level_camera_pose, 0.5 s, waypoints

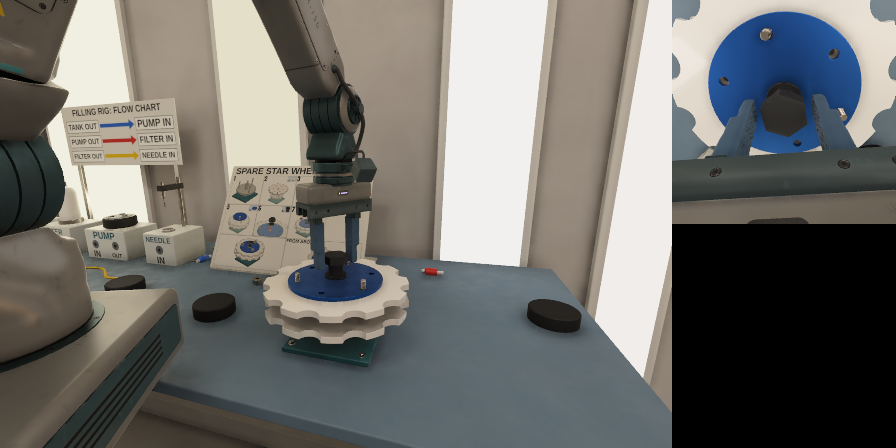R -4 172 504, 0 100 0, -84 0 -54, 50. Base. Camera 1172, -1 23 97, 100 2 0
R499543376500600500416500446050 B500500500

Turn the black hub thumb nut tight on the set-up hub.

R499543376500600500428500431050 B500500499
